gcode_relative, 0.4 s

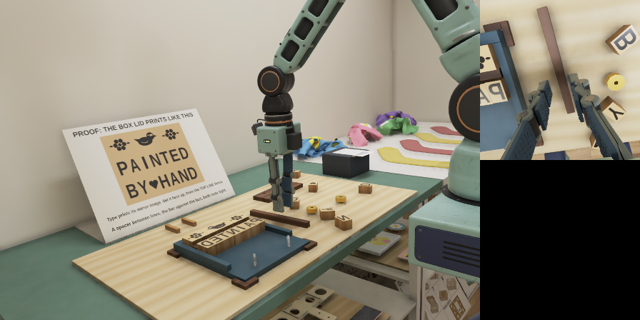R 449 35 65, 0 0 -100, 8 -100 0, 28. Base. Camera -134 728 379, 70 -68 -22, -71 -70 -8

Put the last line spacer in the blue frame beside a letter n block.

G91 G1 X1.0 Y-1.6 Z-25.6 A0.0 B-0.3 C0.0 S9.1
